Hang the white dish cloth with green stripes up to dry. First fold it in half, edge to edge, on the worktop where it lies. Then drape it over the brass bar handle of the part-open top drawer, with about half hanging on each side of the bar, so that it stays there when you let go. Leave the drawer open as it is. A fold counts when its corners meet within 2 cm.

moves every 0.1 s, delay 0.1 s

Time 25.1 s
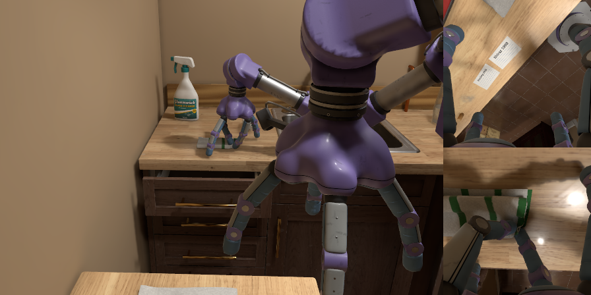C523 R512632575496600504569506427001t500485677i620500674m500506681r383500676 L531577352500600500514500599195t500610679i610500679m500390679r390500679

Ri496500502
hold
hold
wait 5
R500491493498506498500
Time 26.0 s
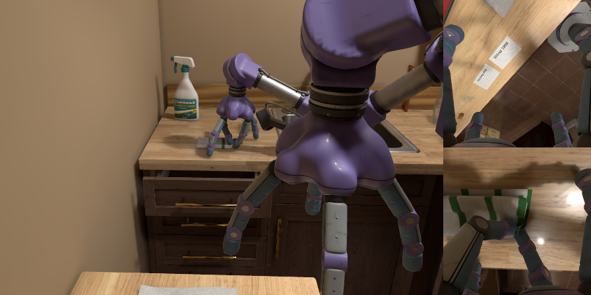C523 R512632575496600504569506427001t500485677i615500677m500506681r384500677 L531577352500600500514500599195t500610679i610500679m500390679r390500679

R499481487496513497500
R495482484496517498500
R494490484498519500500
R493495483499519501500
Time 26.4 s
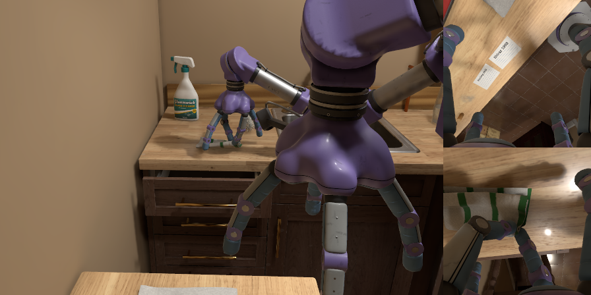C523 R511626570499600500553501415000t500486677i615500677m501506681r384500677 L531577352500600500514500599195t500610679i610500679m500390679r390500679

R493497482499519501500
R493498482499518501500
R492499483499518501500
R491499482499519501500
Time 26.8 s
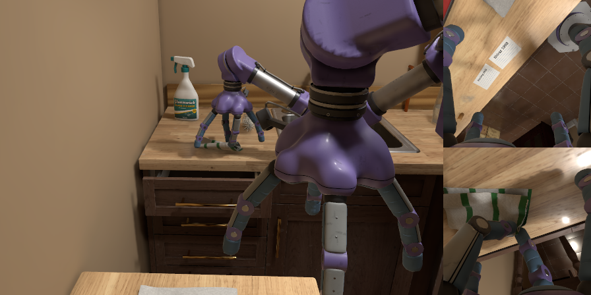C523 R508625562497600500527501404000t500486677i615500677m502506681r384500677 L531577352500600500514500599195t500610679i610500679m500390679r390500679

R490499481499519501500
R489500481499518501500
R487500481500518501500
R485501479500519501500
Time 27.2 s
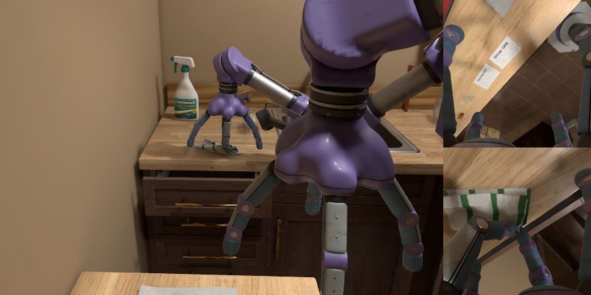C523 R503625554495600500499500400000t500486677i615500677m502506681r384500677 L531577352500600500514500599195t500610679i610500679m500390679r390500679

R483501477499519501500
R483502477499518500500
R482502476499518500500
R483505471499517499500
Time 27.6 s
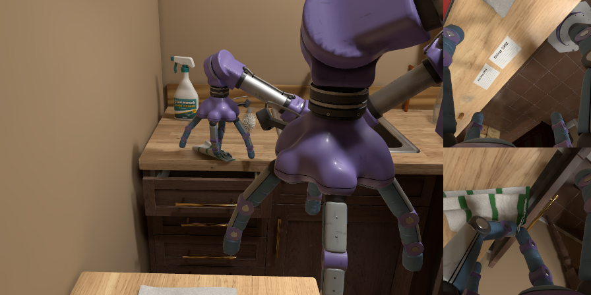C523 R496625544495600500471499404000t500486677i615500677m503506680r384500677 L531577352500600500514500599195t500610679i610500679m500390679r390500679

R485508467500514497500
R491512464500509495500
R495514464500504493500
R498517467500501492500
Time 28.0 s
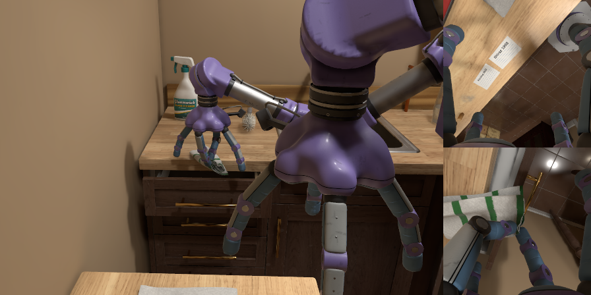C523 R490629530501600500455501411000t500486677i615500677m503506680r384500677 L531577352500600500514500599195t500610679i610500679m500390679r390500679

R498518469500500492500
R499520471499500492500
R499520473499499493500
R498520476497498495500
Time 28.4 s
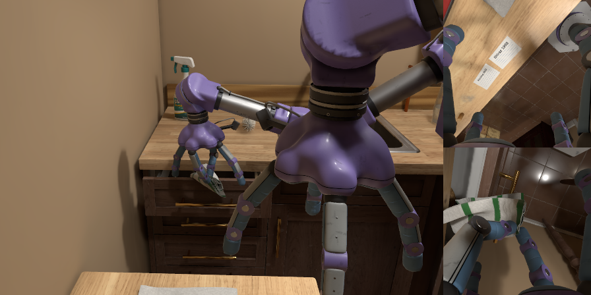C523 R490637517514599499455506411000t500486677i615500677m503506680r384500677 L531577352500600500514500599195t500610679i610500679m500390679r390500679

R499519477495497496500
R499519479494496497500
R499518481493495498500
R499511489
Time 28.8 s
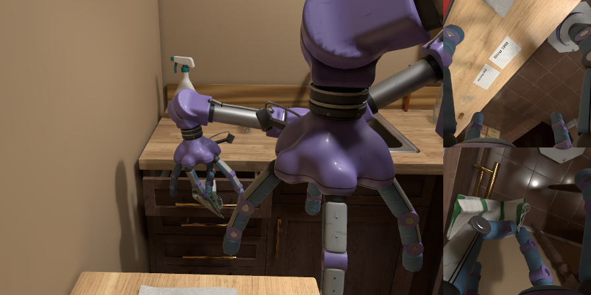C523 R489646507520598493460502409000t500486677i615500677m503506680r384500677 L531577352500600500514500599195t500610679i610500679m500390679r390500679

hold
hold
hold
hold
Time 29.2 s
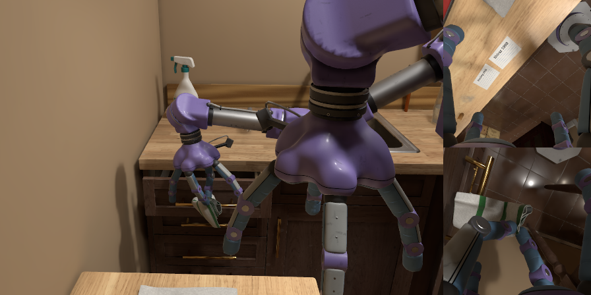C523 R489648505520597491461500408000t500486677i615500677m503506680r384500677 L531577352500600500514500599195t500610679i610500679m500390679r390500679

hold
hold
R502489508496496504500
R505478517494492508500
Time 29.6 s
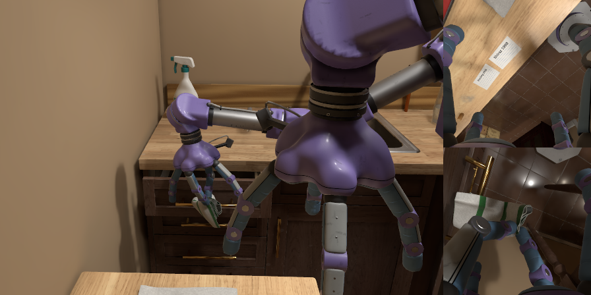C523 R489647505520598490462498408000t500486677i615500677m503506680r384500677 L531577352500600500514500599195t500610679i610500679m500390679r390500679

R506477524497493509500
R505483525501494506500
R503491526506492500500
R501497524510489496500
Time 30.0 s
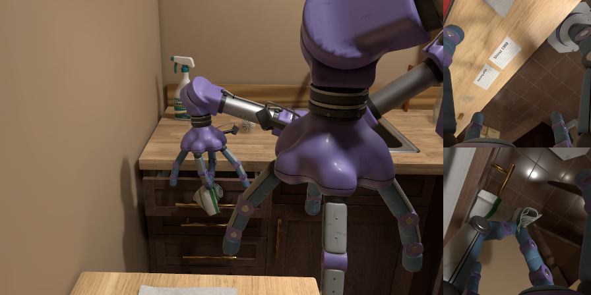C523 R491639515510599490473493404000t500486677i615500677m503506681r384500677 L531577352500600500514500599195t500610679i610500679m500390679r390500679

R499501521509487493500
R499504517506486492500
R500503511504491495500
hold
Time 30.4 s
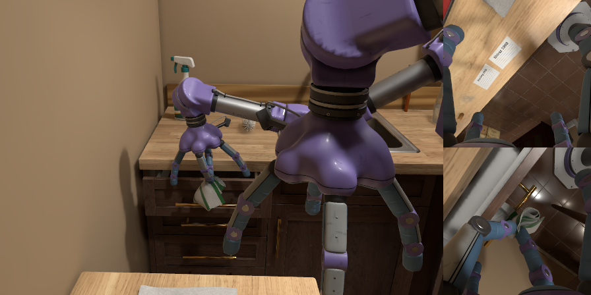C523 R492640524521598503491505401000t500486677i615500677m503506680r384500677 L531577352500600500514500599195t500610679i610500679m500390679r390500679

R500500500
hold
hold
hold
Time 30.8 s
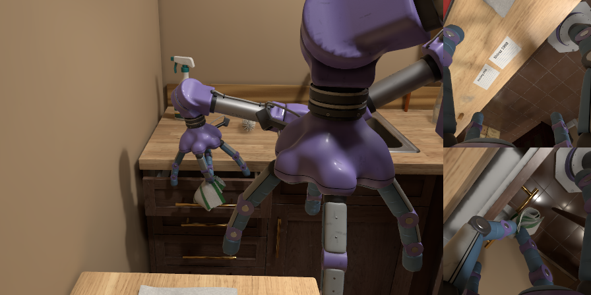C523 R492640525521598504492506401000t500486677i615500677m503506680r384500677 L531577352500600500514500599195t500610679i610500679m500390679r390500679

hold
hold
R498494503501498503500
R497487506502496505500
R496484507502496507500
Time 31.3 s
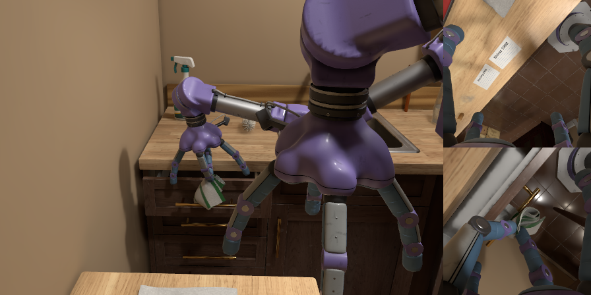C523 R491638526518598506494507400000t500486677i615500677m503506680r384500677 L531577352500600500514500599195t500610679i610500679m500390679r390500679

R496486507501497507500
R496486507501498508500
R496486506501499507500
R497491503500500504500
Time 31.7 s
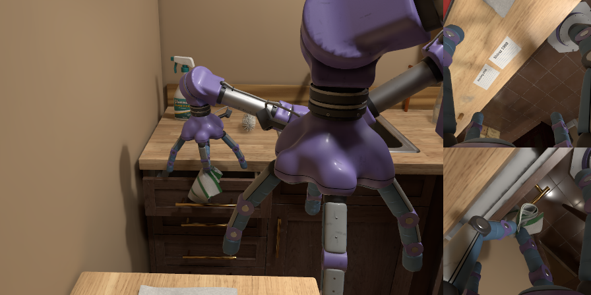C523 R489632529506599509497509400000t500486677i615500677m503506680r384500677 L531577352500600500514500599195t500610679i610500679m500390679r390500679

hold
hold
hold
hold
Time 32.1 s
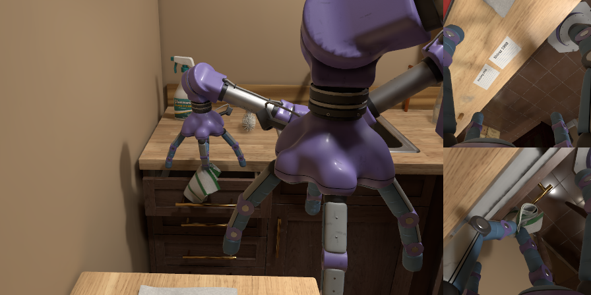C523 R488630529504600508496508400000t500486677i615500677m503506680r384500677 L531577352500600500514500599195t500610679i610500679m500390679r390500679

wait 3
R503502505501503501500
R507504510501505501500
R509507511500505499500
R508508508500504497500
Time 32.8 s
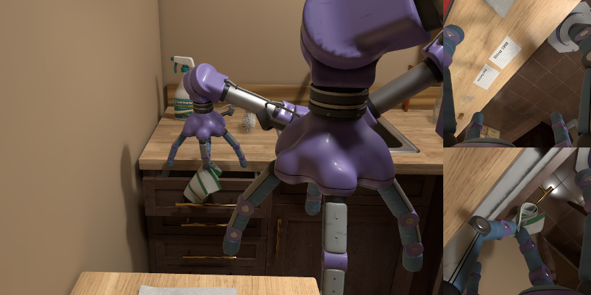C523 R490631531504600509492509401000t500486677i615500677m503506680r384500677 L531577352500600500514500599195t500610679i610500679m500390679r390500679

R508510505500503496500
R508511503500502495500
R505507502
hold
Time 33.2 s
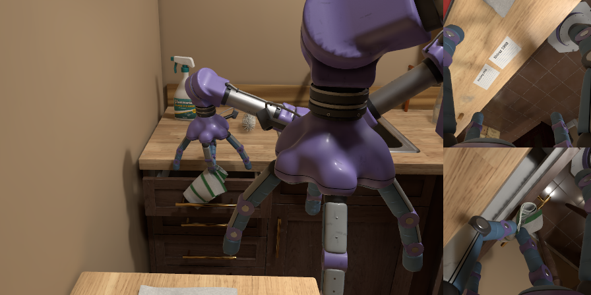C523 R494635534510599509488510401000t500486677i615500677m503506680r384500677 L531577352500600500514500599195t500610679i610500679m500390679r390500679

R500500500
hold
hold
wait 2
R506500496499500497500
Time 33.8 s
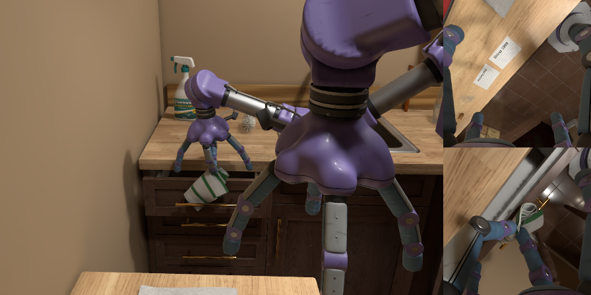C523 R494636534511599508488510401000t500486677i615500677m503506680r384500677 L531577352500600500514500599195t500610679i610500679m500390679r390500679

R511502492499499495500
R512504490499498497500
R511506490499498500500
R507509490499498499500
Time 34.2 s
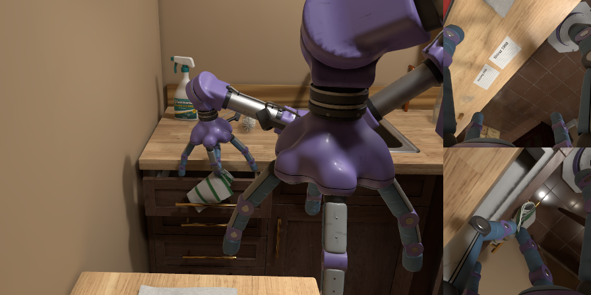C523 R498637530514599507490509401000t500486677i615500677m503506680r384500677 L531577352500600500514500599195t500610679i610500679m500390679r390500679

R504511490499499497500
R501507494499499497500
hold
hold
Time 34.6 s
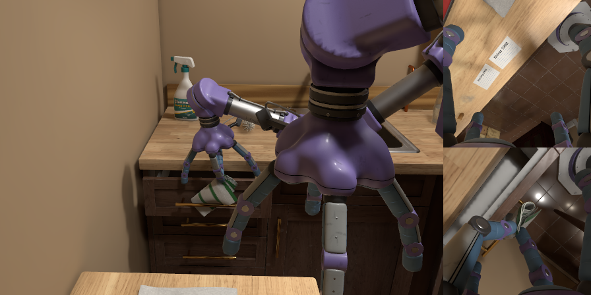C523 R500640527517598506493507401000t500486677i615500677m503506680r384500677 L531577352500600500514500599195t500610679i610500679m500390679r390500679

hold
hold
hold
hold
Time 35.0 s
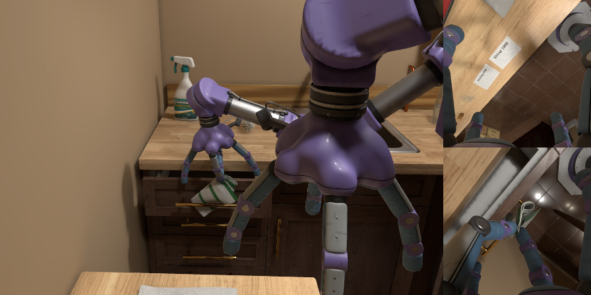C523 R500640527517598506493507401000t500486677i615500677m503506680r384500677 L531577352500600500514500599195t500610679i610500679m500390679r390500679

R490499499500501498500
R481497498499501495500
R477497497499500495500
R478499497500500497500
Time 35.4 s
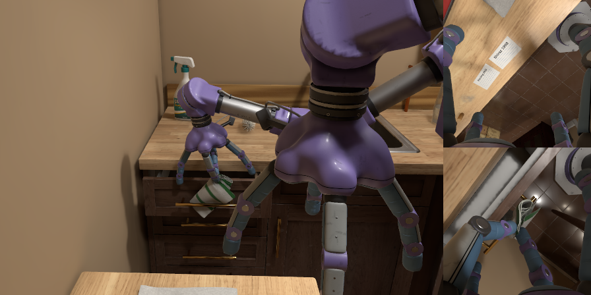C523 R495640527522597505492507401000t500486677i615500677m503506680r384500677 L531577352500600500514500599195t500610679i610500679m500390679r390500679

R479502496501500498500
R480505496502499499500
R483509495
R485512493502499502500
